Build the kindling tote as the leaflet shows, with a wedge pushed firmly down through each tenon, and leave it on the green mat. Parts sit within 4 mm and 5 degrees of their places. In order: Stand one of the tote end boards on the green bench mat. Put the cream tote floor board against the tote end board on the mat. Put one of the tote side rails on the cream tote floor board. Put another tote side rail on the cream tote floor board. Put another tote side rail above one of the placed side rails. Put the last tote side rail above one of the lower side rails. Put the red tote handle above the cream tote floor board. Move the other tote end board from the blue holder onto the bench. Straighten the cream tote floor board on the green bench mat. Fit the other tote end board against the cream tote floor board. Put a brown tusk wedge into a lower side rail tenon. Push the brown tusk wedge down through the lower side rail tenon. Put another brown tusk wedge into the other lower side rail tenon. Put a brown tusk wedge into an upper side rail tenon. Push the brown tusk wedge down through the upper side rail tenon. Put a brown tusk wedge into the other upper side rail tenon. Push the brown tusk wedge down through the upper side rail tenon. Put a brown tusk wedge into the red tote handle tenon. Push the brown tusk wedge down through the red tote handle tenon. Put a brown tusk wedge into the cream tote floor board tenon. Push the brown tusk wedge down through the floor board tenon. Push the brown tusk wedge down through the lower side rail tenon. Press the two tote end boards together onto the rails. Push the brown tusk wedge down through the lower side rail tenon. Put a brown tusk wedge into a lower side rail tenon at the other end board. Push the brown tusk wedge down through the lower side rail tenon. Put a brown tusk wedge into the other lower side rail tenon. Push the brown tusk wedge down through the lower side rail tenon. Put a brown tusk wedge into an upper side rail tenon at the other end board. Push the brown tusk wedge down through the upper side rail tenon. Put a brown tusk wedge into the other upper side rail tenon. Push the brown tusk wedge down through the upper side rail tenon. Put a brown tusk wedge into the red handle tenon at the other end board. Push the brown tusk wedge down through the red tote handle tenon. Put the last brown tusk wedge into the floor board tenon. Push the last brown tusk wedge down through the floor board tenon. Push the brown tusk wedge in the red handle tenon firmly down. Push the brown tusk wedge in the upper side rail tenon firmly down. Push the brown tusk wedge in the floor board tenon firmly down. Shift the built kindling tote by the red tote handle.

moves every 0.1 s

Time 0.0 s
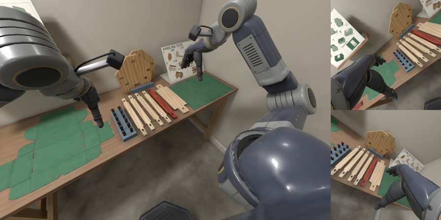C547 R527564367500600500453500588096t515488623i521606624m504606625r487607622l472604602e594561315 L448567312500600500547500412096t515512623i521394624m504394625r487393622l472396602e391537257 E472546

R500499498 L500499498
R499497498 L500498498
R499492498e499493501 L500493498e500494500
R499486498e499487501 L499486499e499487500
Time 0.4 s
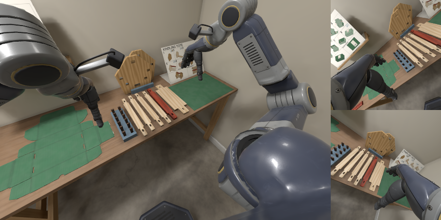C547 R527563367500600500453500588096t515488623i521606624m504606625r487607622l472604602e593561315 L448566312500600500547500412096t515512623i521394624m504394625r487393622l472396602e391536257 E472546

R500481498e500481500 L499481498e499482500
R500477498e499478501 L500477498e500479500
R500473499e498476502 L500474498e501478500
R499475499e498478502 L499476498e500480500
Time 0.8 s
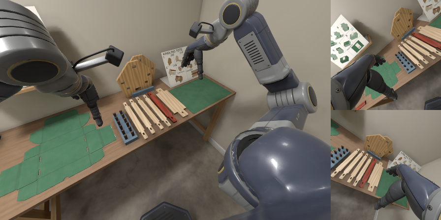C547 R527562367500600500453500588096t515488623i521606624m504606625r487607622l472604602e593561316 L448565312500600500547500412096t515512623i521394624m504394625r487393622l472396602e392537257 E472546

R499479498e499480501 L499480498e500481500
R499480498e499481501 L499481499e500481500
R500481498e500482501 L500481499e500482500
R500482498e500483501 L500482498e500483500
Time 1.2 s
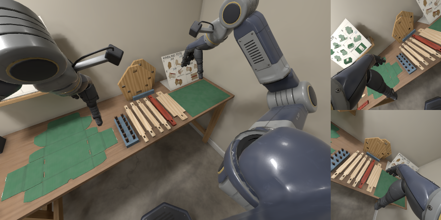C547 R527562367500600500453500588096t515488623i521606624m504606625r487607622l472604602e593561316 L448564312500600500547500412096t515512623i521394624m504394625r487393622l472396602e392536257 E472546

R500483498e500483501 L500483498e499484500
R499482498e499482501 L499482498e499483500
R499481498e499482501 L499481498e499482500
R499480498e499481501 L499480498e500481500
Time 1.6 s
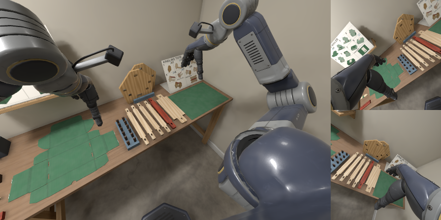C547 R527562367500600500453500588096t515488623i521606624m504606625r487607622l472604602e593561316 L448565312500600500547500412096t515512623i521394624m504394625r487393622l472396602e392537257 E472546

R500480498e499481501 L500481498e500482500
R500482499e499482501 L500482498e500483500
R500483499e499483501 L500483498e499484501
R499484498e500483500 L499485498e498484500
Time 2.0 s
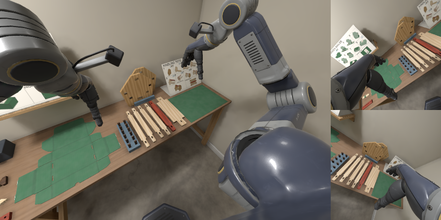C547 R527563367500600500453500588096t515488623i521606624m504606625r487607622l472604602e593562316 L448565312500600500547500412096t515512623i521394624m504394625r487393622l472396602e392537257 E472546

R499489498e501487499 L499490498e498487500
R500495498e500495500 L499495498
hold
hold
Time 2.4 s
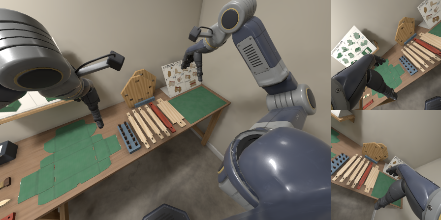C547 R527565367500600500453500588096t515488623i521606624m504606625r487607622l472604602e594562315 L448567312500600499547500412096t515512623i521394624m504394625r487393622l472396602e391537257 E472546

R499498498
hold
L500499498
Le501510506
Le502520512
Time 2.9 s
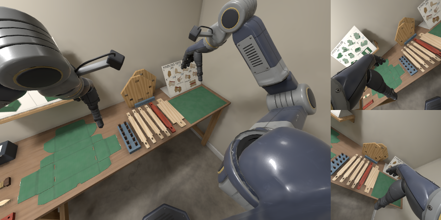C547 R527564367500600500453500588096t515488623i521606624m504606625r487607622l472604602e594562315 L448566312500600500547500412096t515512623i521394624m504394625r487393622l472396602e391538259 E472546

Le503519512
hold
hold
hold
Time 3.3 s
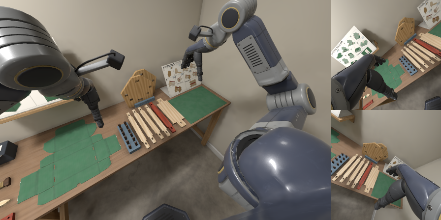C547 R527564367500600500453500588096t515488623i521606624m504606625r487607622l472604602e594561315 L448567312500600500547500412096t515512623i521394624m504394625r487393622l472396602e392543261 E472546

hold
B501497500
B504492501
B508485502
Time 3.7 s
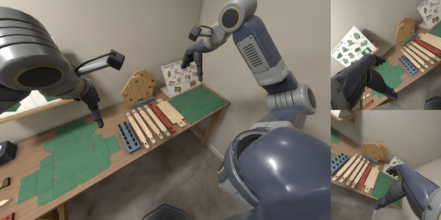C546 R527564367500600500453500588096t515488623i521606624m504606625r487607622l472604602e594562317 L448567312500600500547500412096t515512623i521394624m504394625r487393622l472396602e393543263 E472546

B512478503
B515471503
B518465504
B521460505
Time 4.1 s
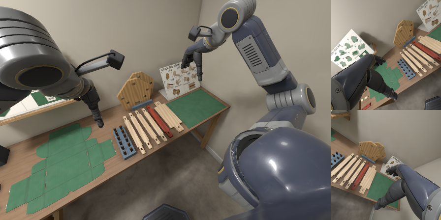C546 R527564367500600500453500588096t515488623i521606624m504606625r487607622l472604602e594561316 L448567313500600500547500412096t515512623i521394624m504394625r487393622l472396602e393543262 E472546

B524456506
B526451506
B527447506
B529445507
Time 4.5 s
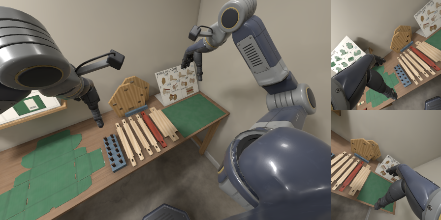C546 R527564367500600500453500588096t515488623i521606624m504606625r487607622l472604602e596562319 L448567312500600500547500412096t515512623i521394624m504394625r487393622l472396602e395543265 E472546

B530443507
B531441507
B531440507
B531441507
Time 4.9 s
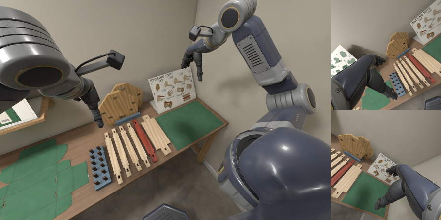C547 R527564367500600500453500588096t515488623i521606624m504606625r487607622l472604602e593561315 L448567312500600500547500412096t515512623i521394624m504394625r487393622l472396602e392543261 E472546

B531442507
B530443507
B528446507
B526450506
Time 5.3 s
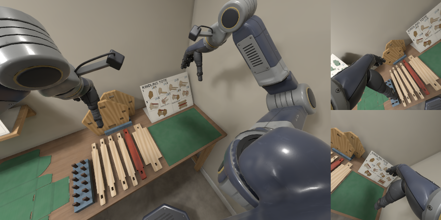C547 R527564366500600500453500588096t515488623i521606624m504606625r487607622l472604602e593561315 L447567312500600499547500412096t515512623i521394624m504394625r487393622l472396602e392543261 E472546

B524454505
B522458505
B520463505
B516469504
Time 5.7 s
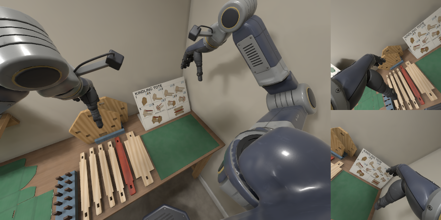C547 R527564366500600500453500588096t515488623i521606624m504606625r487607622l472604602e593561315 L447567312500600499547500412096t515512623i521394624m504394625r487393622l472396602e391543261 E472546

B513475503
B510482502
B506489501
B502495500
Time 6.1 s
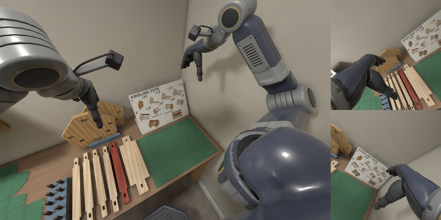C547 R527564366500600499453500588096t515488623i521606624m504606625r487607622l472604602e593561314 L447567311500600499547500412096t515512623i521394624m504394625r487393622l472396602e391543260 E472546

hold
hold
hold
hold
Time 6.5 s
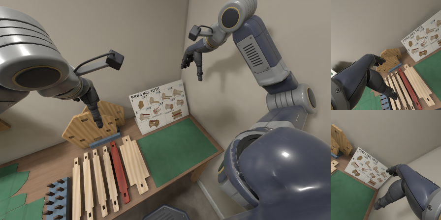C546 R527564367500600500453500588096t515488623i521606624m504606625r487607622l472604602e594561316 L448566312500600500547500412096t515512623i521394624m504394625r487393622l472396602e392543262 E472546

hold
hold
hold
hold
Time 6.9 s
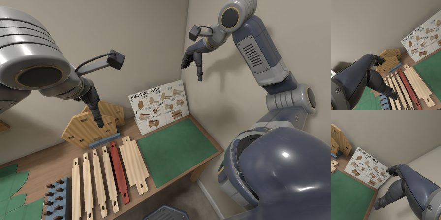C547 R527564367500600500453500588096t515488623i521606624m504606625r487607622l472604602e593561315 L448567312500600499547500412096t515512623i521394624m504394625r487393622l472396602e392543261 E472546

E501501
E516508
E545520
E576535
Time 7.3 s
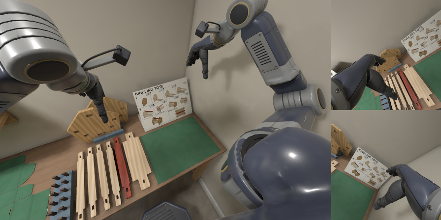C548 R536563365500600500459500591096t515488623i521606624m504606625r487607622l472604602e599561309 L453566316500600500541500409096t515512623i521394624m504394625r487393622l472396602e395542269 E476548

E597544
E599545
E580536
hold
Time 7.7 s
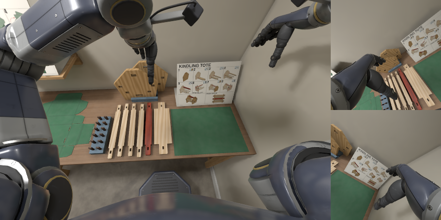C559 R587560341500600500499500600096t515488623i521606624m504606625r487607622l472604602e623557265 L492562329500600500501500400096t515512623i521394624m504394625r487393622l472396602e419539310 E499558

hold
hold
hold
hold
hold
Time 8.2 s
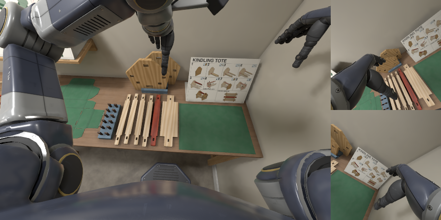C561 R595559335500600500506500600096t515488623i521606624m504606625r487607622l472604602e625556256 L499561330500600500494500400096t515512623i521394624m504394625r487393622l472396602e425538316 E504560

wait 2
Lr500504501
Li501500500m501500500r500524499l501512505
Li502500500m502500500r501558481l504543504
Li502500500r502559455l507563480
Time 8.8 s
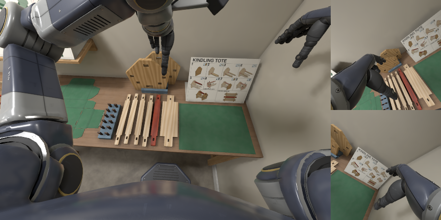C561 R595559335500600500506500600096t515488623i521606624m504606625r487607622l472604602e625556256 L499561330500600500494500400096t515512623i522395624m505394625r487423619l473413608e425538316 E504560

Lr503537450l506549456
Lr501510465l502522458
Lr501501486l500502477
Lr500500495l500500494
